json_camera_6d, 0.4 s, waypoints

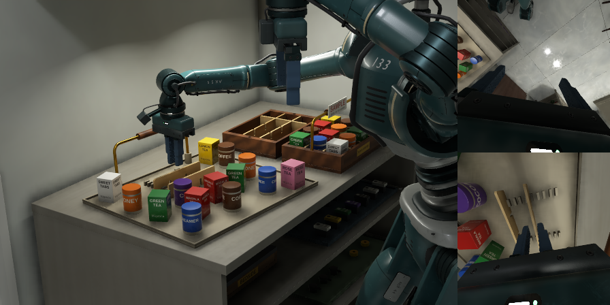R -140 19 1990, 3 94 35, -75 -21 63, 17. L 98 -108 1269, 3 94 35, 7 34 -94, 110. Base. Camera 776, -3 -94 -35
{"right": {"position": [-0.140, 0.019, 1.990], "rotation": [-0.664, 0.280, -0.693, -0.747, -0.207, 0.632], "gripper": 0.017}, "left": {"position": [0.098, -0.108, 1.269], "rotation": [0.997, -0.054, 0.053, 0.068, 0.343, -0.937], "gripper": 0.110}, "base": [0.000, 0.000, 0.000]}

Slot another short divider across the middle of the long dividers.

{"right": {"position": [-0.138, 0.057, 2.004], "rotation": [-0.665, 0.280, -0.692, -0.746, -0.208, 0.633], "gripper": 0.017}, "left": {"position": [0.098, -0.108, 1.269], "rotation": [0.997, -0.053, 0.053, 0.068, 0.343, -0.937], "gripper": 0.110}, "base": [0.000, 0.000, 0.000]}
